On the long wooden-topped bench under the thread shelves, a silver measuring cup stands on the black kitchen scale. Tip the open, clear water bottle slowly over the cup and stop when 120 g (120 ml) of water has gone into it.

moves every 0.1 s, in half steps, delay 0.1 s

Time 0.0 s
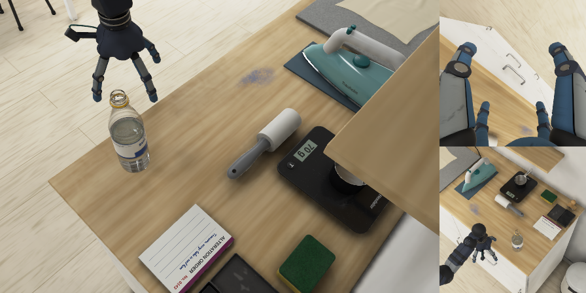C557 R455653398500600500568500573150t500414647i586500647m500586647r414500647e408610441

hold
R506500497497504496500
R515498494492510489500
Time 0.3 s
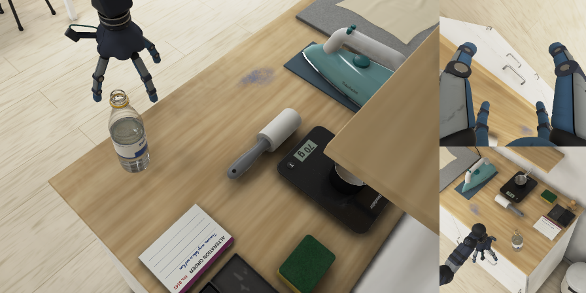C557 R455653398500600500568500573150t500414647i586500647m500586647r414500647e408610441

R523496492487516484500
R529494492485520478500
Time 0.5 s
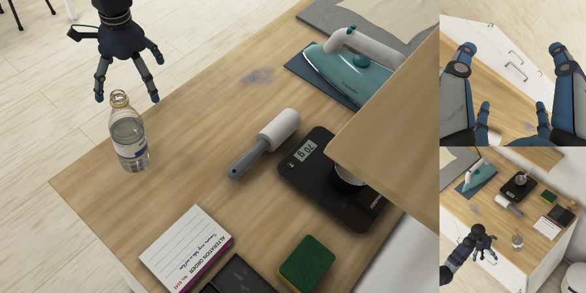C557 R456653397504600497571499571150t500414647i586500647m500586647r414500647e407610442

R529492492484524476500
R527490492484524474500
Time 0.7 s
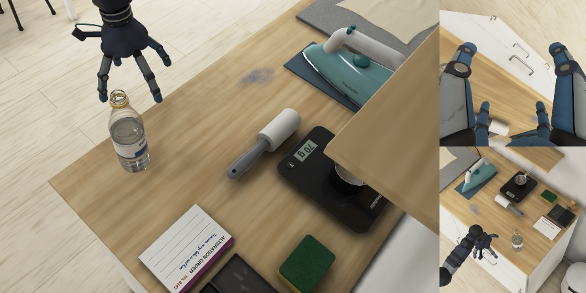C557 R461652396513599489577497563150t500414647i586500647m500586647r414500647e406612444

R525488494486524474500
R522486497488524473500
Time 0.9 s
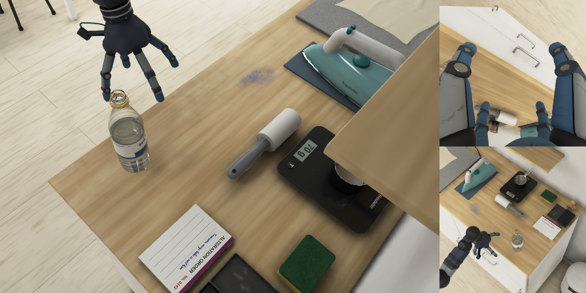C557 R464651394521596482582493556150t500414647i586500647m500586647r414500647e404613446

R518486497490526473500
R514486498494526473500
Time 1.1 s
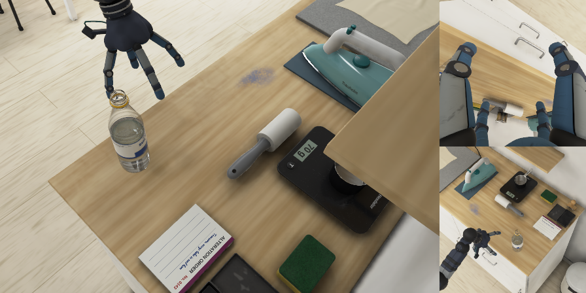C557 R466649394528593476586486549150t500414647i586500647m500586647r414500647e401614449

R512486500496524470500
R510486502496524470500
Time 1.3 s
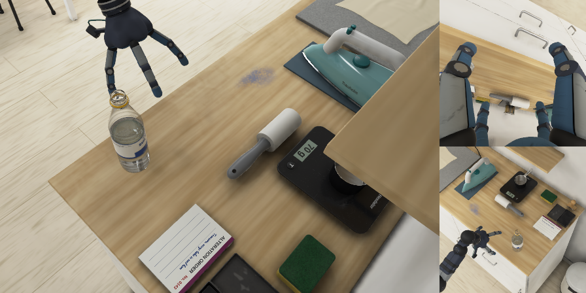C557 R468647393535589471589478540150t500414647i586500647m500586647r414500647e399616451

R507488503496524472500
R504488501498524472500
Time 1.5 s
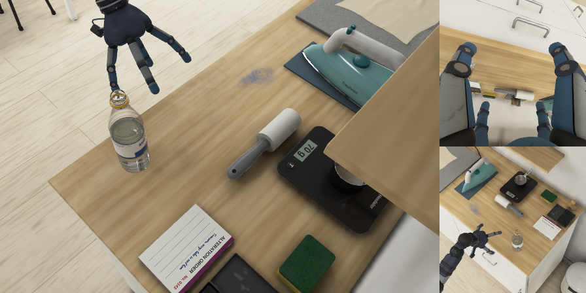C557 R469646394542584466589469533150t500414647i586500647m500586647r414500647e396617454

R503488504500524472500
R501488506501524469500
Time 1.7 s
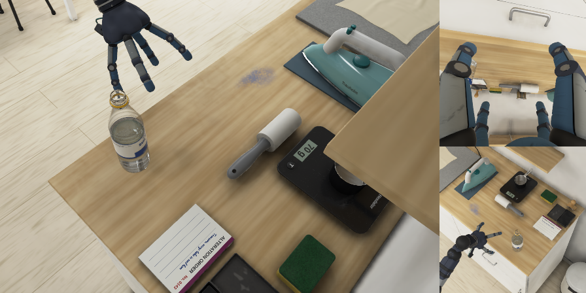C557 R470644394547580462588460524150t500414647i586500647m500586647r414500647e393618457

R499490506503522469500
R497490507505520469500
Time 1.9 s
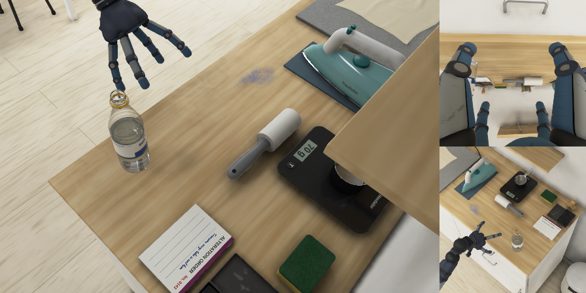C557 R470643394552574458585450516150t500414647i586500647m500586647r414500647e390619460

R495490507505520469500
R495492507507520469500
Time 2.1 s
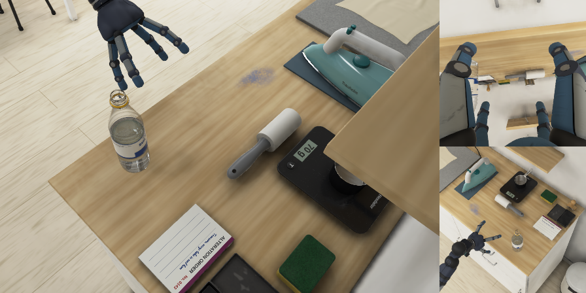C557 R469642395557569455580440509150t500414647i586500647m500586647r414500647e386620462

R493492507507520469500
R493492505507520469500
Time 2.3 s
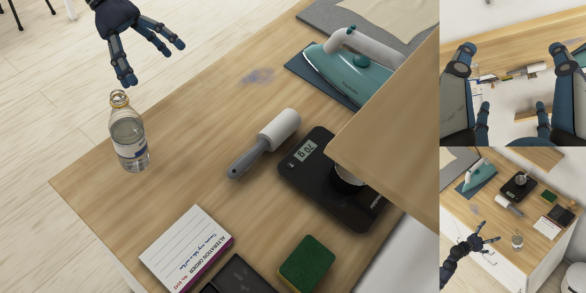C557 R469641395560565453574433503150t500414647i586500647m500586647r414500647e382620465

R491494505509518468500
R490494503509516466500
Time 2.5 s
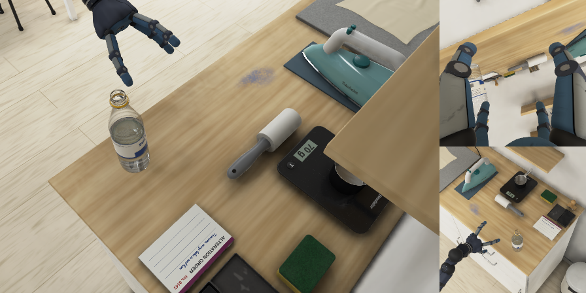C557 R468640396563559450566425495150t500414647i586500647m500586647r414500647e379621468

R489496506509516466500
R489496506511516468500
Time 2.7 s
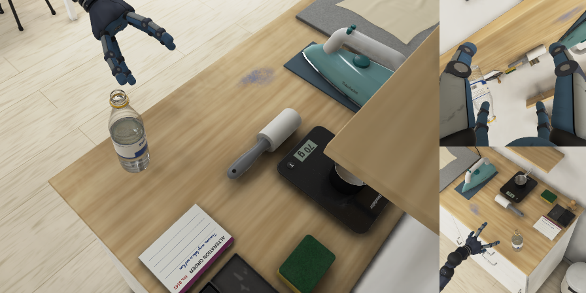C557 R467639396568551447553416487150t500414647i586500647m500586647r414500647e375621471

R488496504511516468500
R486498502511514466500
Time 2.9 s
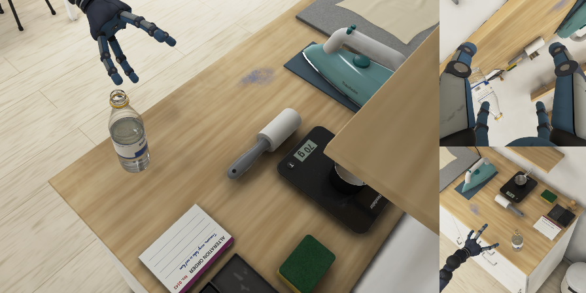C557 R466638397571545445541411480150t500414647i586500647m500586647r414500647e372620474

R484500504511512466500t500504500i496500500m500496500r504500500
R484500502511512466500t500507500i493500500m500493500r507500500
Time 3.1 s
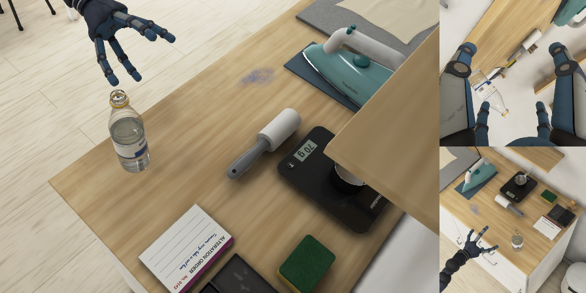C557 R464638397573538443528408474150t500414647i586500647m500586647r414500647e370620476

R484500502511512466500t500510500i490500500m500490500r510500500
R480502503511512468500t500510500i490500500m500490500r510500500
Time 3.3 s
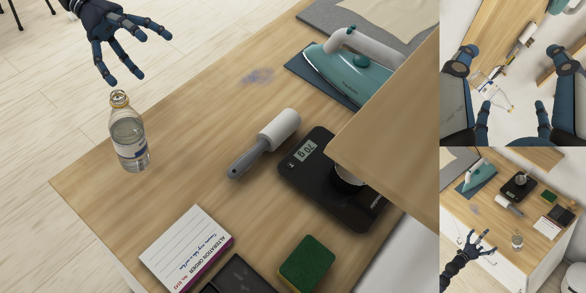C557 R463637397575531441515406469144t500420647i580500647m500580647r420500647e367619479

R478504503513512468500t500508502i487500503m500487503r513500503
R478506503513512466500t500495500i501500500m500501500r499500500
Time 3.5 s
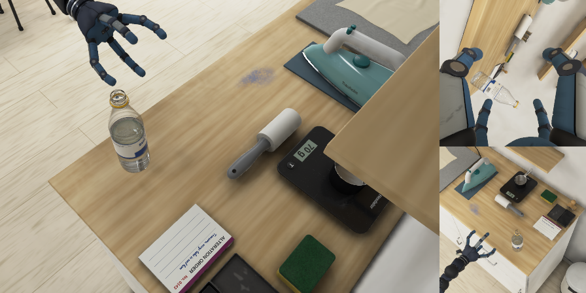C557 R461637398575525439502407464131t500426647i574500647m500574647r426500647e365619481

R476510504513510466500t500497499i500500499m500500499r500500499
R474514504513510466500t500500498
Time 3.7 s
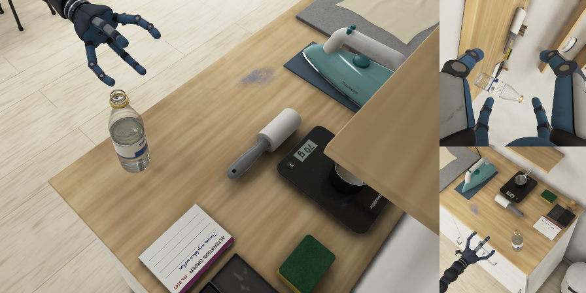C557 R458638398576518437488409460131t500424648i572500648m500572648r428500648e364618483

R470516504513510468500t500505499i501500499m500501499r499500499
R471520506511508468500t500518501i477500501m500477501r523500501
